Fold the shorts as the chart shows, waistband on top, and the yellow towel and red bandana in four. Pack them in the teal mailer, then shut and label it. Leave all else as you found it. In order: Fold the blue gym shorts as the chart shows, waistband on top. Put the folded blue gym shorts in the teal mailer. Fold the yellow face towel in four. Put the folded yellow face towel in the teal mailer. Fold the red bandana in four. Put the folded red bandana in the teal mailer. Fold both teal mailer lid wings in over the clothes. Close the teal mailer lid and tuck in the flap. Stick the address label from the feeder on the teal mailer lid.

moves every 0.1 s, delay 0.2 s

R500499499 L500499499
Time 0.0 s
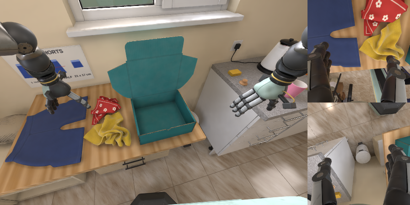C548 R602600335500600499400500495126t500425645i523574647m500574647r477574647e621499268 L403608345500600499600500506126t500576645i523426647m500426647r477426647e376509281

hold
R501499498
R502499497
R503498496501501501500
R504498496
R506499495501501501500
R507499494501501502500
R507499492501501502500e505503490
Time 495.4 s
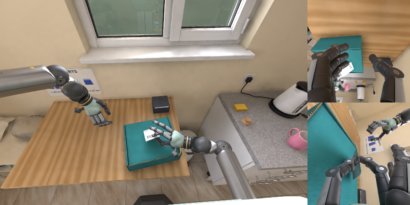C548 R500649328405514527495405530000t500492644i523578645m500505646r477578645e579633236 L435639351534594502495500600047t500533645i523469646m500469647r477469647e373540291

R501504499497500502500
R501505499498500500500
R500505499498500499500
R500505498496500499500
R501505497493500499500
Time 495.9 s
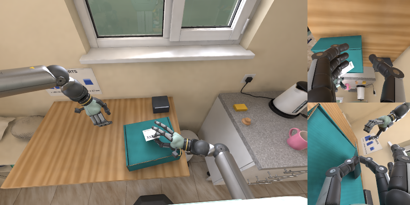C548 R500652328404507528503407536000t500492644i523578645m500505646r477578645e579633236 L435639351534594502495500600047t500533645i523469646m500469647r477469647e373540291

R502504496492500498500
R502503496492500498500
R501503496493500498500
R501503497493500498500
R501503497493500498500
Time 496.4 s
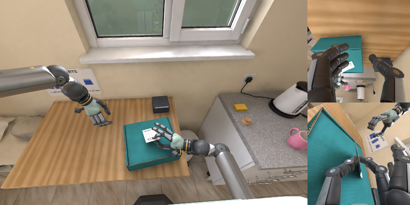C548 R500655327405514527501412548000t500492644i523578645m500505646r477578645e579633236 L435639351534594502495500600047t500533645i523469646m500469647r477469647e373540291

R501503497493500499500
R501503496492500499500
R501502497493500498500
R501500498496500499500
hold
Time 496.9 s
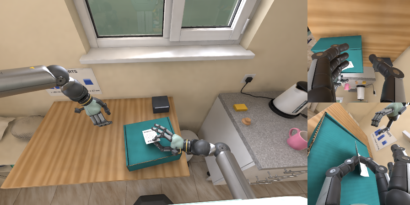C548 R500657325405520524498420560000t500492644i523578645m500505646r477578645e580633236 L435639351534594502495500600047t500533645i523469646m500469647r477469647e373540291

hold
R500498501t500507497m500485492
R500497502t500502499m500495498
R500497502t500499500m500501500
R500497502m500500499
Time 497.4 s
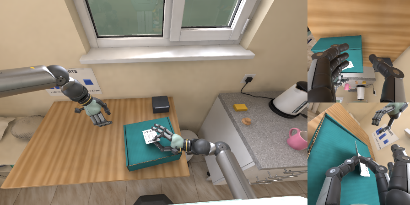C548 R500656326405521524498422562000t500492644i523578645m500505646r477578645e580633237 L435639351534594502495500600047t500533645i523469646m500469647r477469647e373540291

R500497501m500500499
R501497500m500499500
R501497499t500498500m500501500
Rt500494500i500503499m500506500r500503499
R502498496t500488500i500514492m500511499r500513492
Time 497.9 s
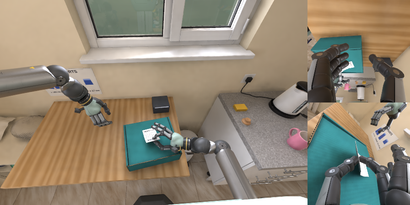C548 R500655327405521524498422562000t500491644i523578645m500507647r477578645e580633238 L435639351534594502495500600047t500533645i523469646m500469647r477469647e373540291

R503498493t500494501i500514492m500503500r500514492
R505499489t500493500i500512492m500503500r500513492e512496493
R506499486t500492501i500511492m500504501r500511493e519494491
R508499485t500489500i500510493m500507500r500509493e515494490
R509498486501500499500t500492500i500508494m500504500r500507494 L502499499t500499500i500502500m500502500r500502500
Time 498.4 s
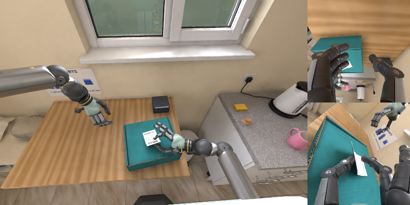C548 R502655324405522524498422562013t500482644i523592637m500513646r477593637e582632235 L435639351534594502495500600047t500533645i523469646m500469647r477469647e373540291

R511495489505502496500t500492500i500505496m500505500r500504496 L505499498500499502500i500501500m500501500r500501500
R514492492509504492500t500493500m500504500 L509500497499498504500t500492498i500504499m500504499r500504499
R517489492511504490500t500495500i500501499r500506494 L516500495499498504500t500498500i500502500m500503500r500502500
R520486493511504491500t500496500m500503500 L524500493499498504500t500496500i500504500m500505500r500505500
R522486494510505491500t500499500r500506494 L529501491499498505500t500497501i500504500
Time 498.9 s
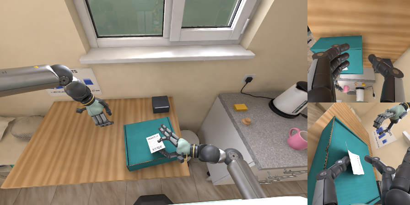C548 R508652318408527530493417555033t500470645i523602630m500521646r477598633e589629226 L438639351531595502493500600041t500530644i523472646m500471646r477472646e375539293

R522487496510505491500t500499500m500498500r500504496 L533502490499498505500i500504500m500504500r500504500
R521488497509503493500t500505499i500498501m500492498r500502498 L536502490499498505500t500496500i500504500m500505500r500504500
R520490498507502495500t500507499i500496503m500489497r500503498 L536502490499498504500t500496500i500504500r500504500
R521491499506502497500t500506499i500498502m500494498r500504497 L535503490499498504500t500496500i500504500m500504500r500504500e528497520
R521491499506501497500t500502500i500501499m500505501 L533503490500497505500t500496500i500504500m500504500r500504500
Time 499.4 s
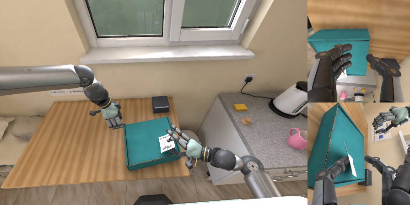C548 R519645316416535541482410540031t500470645i523601630m500518646r477598633e594623215 L455640346522598501489501599031t500526645i523477646m500477646r477477646e384539302

R520491498506501497500t500498501i500503498m500513502 L532503490500497505500t500496500i500504500m500504500r500504500
R520492499505502497500t500500501m500510502r500502498 L531505489499498505500t500496500i500504500m500504500r500504500
R521492499505502497500t500497501m500509501 L531508489499498505500t500496500i500504500m500504500r500504500
R521492499506501497500t500498501m500504501 L531510490500497506500t500496500i500504500m500504500r500504500
R521493499506501497500t500494500m500506500 L532512490500497506500t500496500i500504500m500504500r500504500
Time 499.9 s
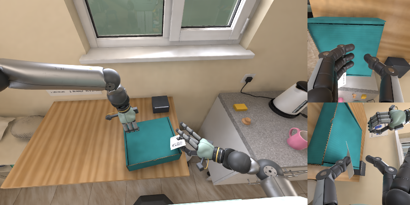C548 R531641316419535548478407531034t500472645i523603629m500524646r477601631e598618209 L472643341513599500485501599020t500520644i523482646m500482646r477483646e400539312

R521493499506502497500t500497500m500502500 L533513489500498506500t500496500i500504500m500504500r500504500
R521493500506502497500t500494500m500504500e502494493 L533514488500497505500t500496500i500504500m500504500r500504500
R520494500505501497500t500493500m500504500e502495495 L530513488499497505500t500496500i500504500m500504500
R512496499 L518508493t500496500r500502500
R503499499501500499500 Lt500495498i500502499m500503499r500503499
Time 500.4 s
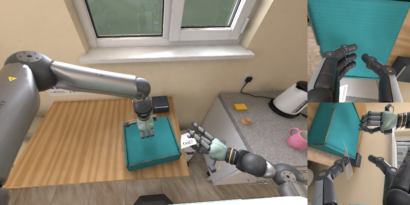C548 R543637317423534553473406521045t500467645i523603629m500530647r477601631e601614204 L490650335502600500479500598010t500515644i523488646m500488646r477488646e422544320

L498500499t500500501i500501500m500501500r500501500
Lt500499500
Lt500494498i500503499m500503499r500503499
Rt500500499 Lt500500501i500500501m500499500r500500501
Rt500501499 L500499499t500498500i500501500m500501500r500501500
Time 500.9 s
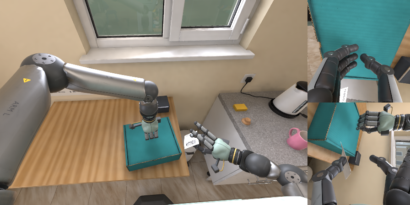C548 R545637317423534554472406520053t500462645i523603629m500533647r477601631e602613203 L493652334500600500478500598004t500512644i523490646m500491646r477490646e429546321

Rt500502499 L499499500t500502502i500498501m500498501r500499501
R498499498t500502500 Lr500499500
Rt500502500
Lt500501500
Rt500502501
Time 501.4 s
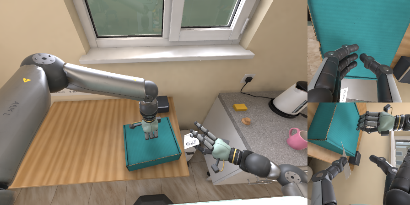C548 R544637317423534554472406520051t500464644i523603629m500533647r477601631e601613203 L493652335500600500478500598003t500511645i523490647m500490647r477490647e429546321

hold
Rt500500501m500498500r500502498 L498499499
R498499499t500502500m500496500r500501499 L495496500
R497499499500499501500t500505499i500498502m500491498r500499500 L492493500
R496499499t500510498i500495505m500486497r500496503 L491492500
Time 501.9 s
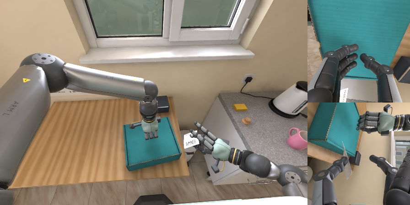C548 R544637317423534554472406520049t500465645i523603629m500532647r477601631e601613203 L492652335500600500479500598004t500512645i523490647m500490647r477490646e428546321

R495500499501499500500i500493506m500488497r500494505 L491493501501501500500
R494499500501499500500t500508498i500493506m500489497r500495504 L492495500503507499500
R494499500500499500500t500503499i500494505m500497499r500495503 L492496500505513497500
R493499500500498500500t500503499i500493505m500497499 L491496500506516496500e482492496
R492499500t500499500i500494504m500501501r500497502 L491495500507517496500e481491495
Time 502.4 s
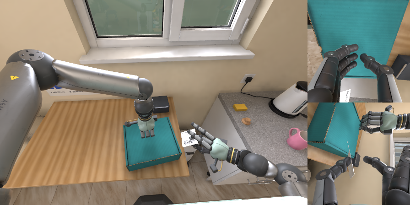C548 R542637317422533553473406519024t500475643i523596635m500517643r477593637e601614204 L489649335502600503486497599004t500512645i523490647m500490647r477490646e424543320

R492499499501499501500t500502500m500498500r500494503 L492496500507517496500e478493494
R491499499501499501500t500499500i500495503m500502500r500493504 L492497499506516496500e480498494
R490499500t500501500i500496503m500498499r500495503 L492496500506516496500e478497493
R490499500500498500500t500499500i500495503m500502500r500495503 L491496500507516495500e478498492
R490499500t500501500i500498501m500498500 L491497500507516495500
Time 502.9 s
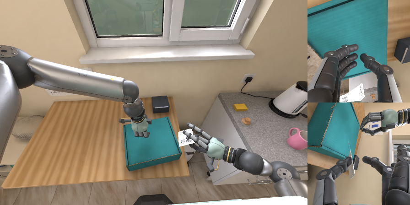C548 R538637317420532551473405517023t500476643i523588641m500516643r477584642e601615206 L485647336512598513517485598004t500512645i523490647m500490647r477490646e413539318

R490500500500499500500t500499500i500500499m500502501r500498501 L492497500506516496500
R489500500501499500500t500501500i500500499m500498500 L492497500506516496500
R489499501501499500500t500499500i500497501m500502500 L492496500507516496500
R488499501500499501500t500501500i500494503m500498499 L493497501507516496500
R488499501500498501500t500502500i500494503m500497499 L493497501506517496500
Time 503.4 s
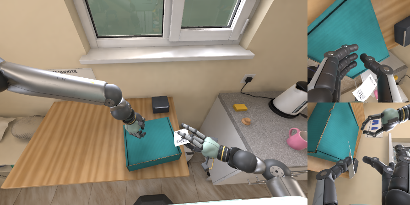C548 R533638318419531549473405516022t500476643i523584642m500516643r477581644e600617208 L481646337525595519544472585004t500512645i523490647m500490647r477490646e401539313

R488500501499497503500t500510498m500489497 L493498500506517496500
R488501502497497506500t500510498 L493498500507516495500
R486502502497497507500t500510498m500491498 L493498500507516495500
R485503503497497506500t500508499m500493499 L493498500506516496500e484501488
R483504504497496507500t500507499m500494499 L494498500506517496500
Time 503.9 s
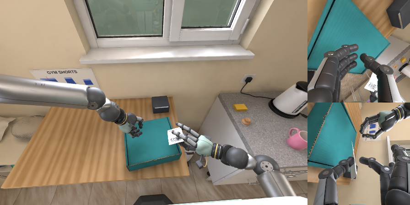C548 R526638319415527545479404518006t500483642i523578645m500507641r477581644e599620213 L478644338538590520565458564004t500512645i523490647m500490647r477490646e388541306

R483505505497496507500t500506499m500495499 L495498501507516496500e483509487
R482506505497497507500t500506499m500494499 L494499501507516496500e484514487
R480507505497497506500t500506499m500493498 L493499501506516496500e487509489
R478508506497496506500 L494499500507517496500e490505491
R478508507496496507500t500507498m500491497 L496500500506515496500
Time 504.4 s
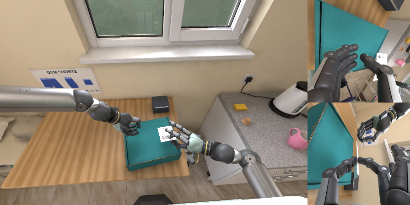C548 R517641322409518537490403522000t500489642i523578645m500503641r477581644e595625221 L475643339551584517577447535004t500512645i523490647m500490647r477490646e379544299

R478509507496497507500t500508497m500491496 L498500500504509497500
R478509507497497507500m500490496
R477509507497497506500t500508497
R478508506497497506500
R487504503498498504500t500508497m500489495
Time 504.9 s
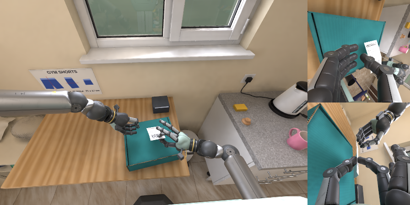C548 R504646326405508530501404528000t500489643i523578645m500503642r477581644e588630231 L474644339558581513579441517004t500512645i523490647m500490647r477490646e376546295

R496501501t500509497
hold
hold
Rm500488494
hold
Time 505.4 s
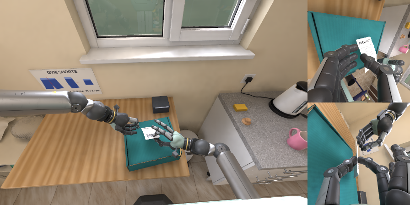C548 R499648328404504528505405531000t500490643i523578645m500503643r477581644e584632236 L474644339558581513579441517004t500512645i523490647m500490647r477490646e376546295

hold
R501499500
hold
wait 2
R501503499500500497500 L502501499499500502500
R501505499500500494500 L504502500499500504500
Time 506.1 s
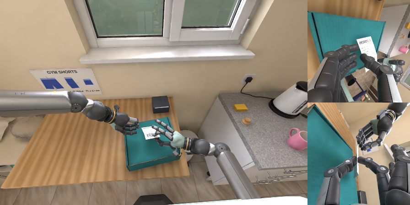C548 R500647328404504528505405531000t500490643i523578645m500503643r477581644e585632236 L474644339558581513579441517004t500512645i523490647m500490647r477490646e376546295

R501506499499500493500 L505503501499500504500
R502506499499500493500 L506504500499500504500
R501505499500500493500 L506504499499500504500
R500505498499501493500 L506504499500501504500
R500505498497501495500 L506505500500500504500
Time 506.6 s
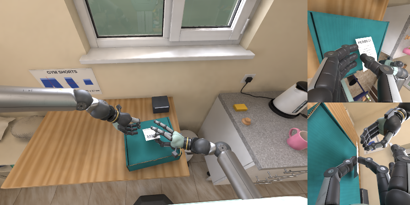C548 R500651328405514528495405532000t500490643i523578645m500503643r477581644e586631236 L475645339553584512582446518004t500512645i523490647m500490647r477490646e380545299

R500505497495501497500 L507506500499500503500
R501506497494501498500 L508506500499500502500
R501505496493501499500 L508507501
R500505496493501499500 L509508501
R500504497494501499500 L510509501
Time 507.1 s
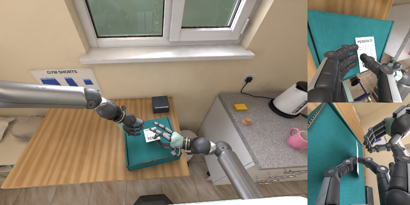C548 R500654328407524528488408538000t500490643i523578645m500503643r477581644e587631236 L479649340548587510585451519004t500512645i523490647m500490647r477490646e386545304

R500503497495500499500 L510509500
R501503497495501498500 L510509500
R501503496494501498500 L508510500
R500503496494501499500e497502502 L506509500
Re496502502 L504508499
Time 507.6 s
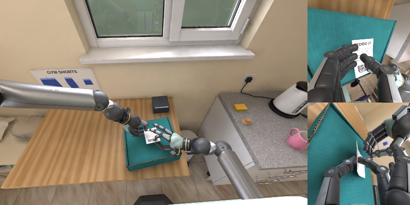C548 R501657326408529527487414549000t500490643i523578645m500503643r477581644e587631236 L484654340547587510585451519004t500512645i523490647m500490647r477490646e392549308

Rm500487493 L502508499
L501507499
L502507499
L502507499
L501507499
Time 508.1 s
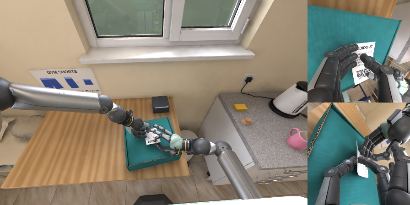C548 R501658325409531526486417554000t500490643i523578645m500503643r477581644e586631236 L486659341548587510585451519004t500512645i523490647m500490647r477490646e394553309

L500505499
Lr500496502
Li500497502r500495503
Li500496502m500497501r500494503
Li500495502
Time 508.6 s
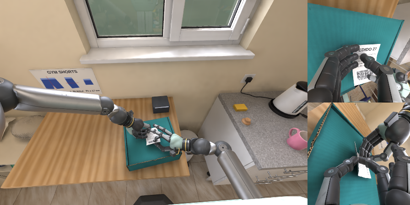C548 R501658326409532526486417553000t500490643i523578645m500503643r477581644e586631236 L487661341548587510585451519002t500512645i523493645m500492646r477493645e395554310

Lr500493503
Li500494503m500496502r500492504
R500498499 Lr500491504
Li500493503m500496502
Lr500491504
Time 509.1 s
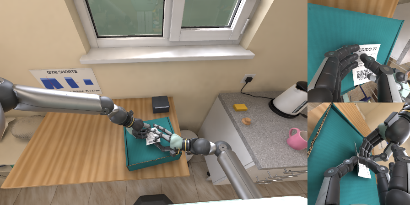C548 R501658326409532526486417553000t500490643i523578645m500503643r477581644e586631236 L487661341548587510585451519003t500512645i523492645m500492646r477493645e395554310

Lm500496502r500490504
Li500493503
L499501499r500489504
L497495500i500493503m500496501
R501499499501500501500 L495491501
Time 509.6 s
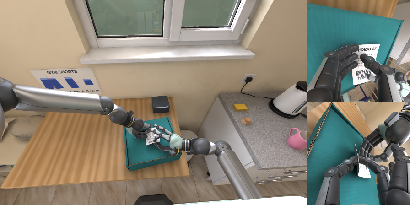C548 R500658326409532526486417553000t500490643i523578645m500503643r477581644e586631236 L487661341548587510585451519004t500512645i523491646m500491647r477492646e395554310

R501499499504499502500 L496490501i500497500m500500499r500492502
R500499499506499504500 L498492501500501501500i500502499m500502499r500502499
R500499499507499505500 L500496501500503503500i500504498m500503499r500507497
R501498499507499504500 L502498502500504504500i500504498
R501498500507500504500 L503499503499504505500i500503499r500505498
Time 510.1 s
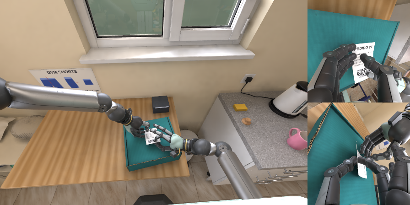C548 R501657326407527526489414549000t500490643i523578645m500503643r477581644e586631235 L485657342547588510586452518006t500512645i523485648m500488647r477482649e394551309

R500497501506500505500 L505500504499505505500e518493510
R500497501506499505500 L506499503500505505500e518491510
R499497501506499504500 L507499504500504505500
L508499504499504504500
L510499503499505504500
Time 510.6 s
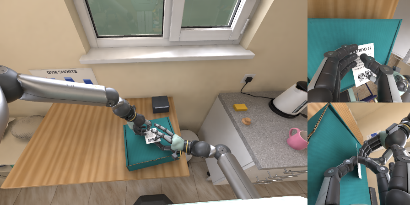C548 R501656326405516528496408538000t500490643i523578645m500503643r477581644e585631235 L487657344540592506591460511004t500512645i523489647m500490647r477489647e401548313

R500499499 L511499504500505505500
L509499503500504504500
hold
hold
hold
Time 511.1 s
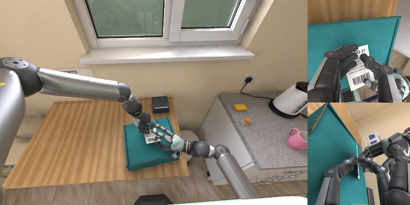C548 R500656326405514528497407536000t500490643i523578645m500503643r477581644e585631235 L492658346533594501594467504004t500512645i523490647m500490647r477489647e412546317

hold
hold
R499500499
hold
R499500499
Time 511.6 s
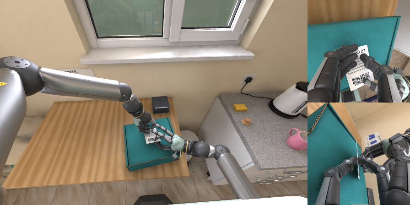C548 R500656326405513528497407535000t500490643i523578645m500503643r477581644e585631235 L492657346533595501594467504004t500512645i523490647m500490647r477489647e413546318

Rm500486493
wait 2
R499500499499500500500 L500503500
R499501499498500500500 L500507500
R499501499498500500500 L500507499
R499501499498500500500 L500506499
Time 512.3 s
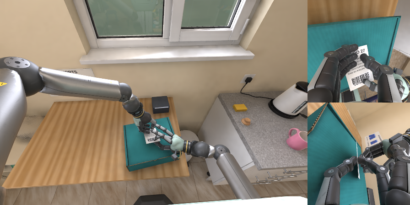C548 R500656326405514528497407536000t500490643i523578645m500503643r477581644e585631235 L492658346533595501594467504004t500512645i523490647m500490647r477489647e413547318

R499501499498500500500 L500505499
R499501498498500500500 L499504499
R499501498 L499503499
L499504499
L500504499m500498501
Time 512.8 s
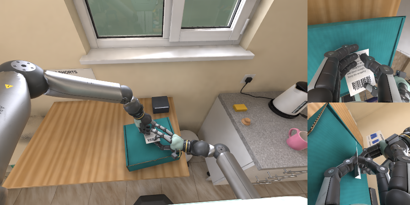C548 R500656327405516527496409540000t500490644i523578645m500503643r477581644e585631236 L493661346533595501594467504004t500512645i523491646m500491646r477490646e414549318

L500504499r500499501
Li500497501
Li500496502m500496502
Lr500497502
Li500495503m500495502
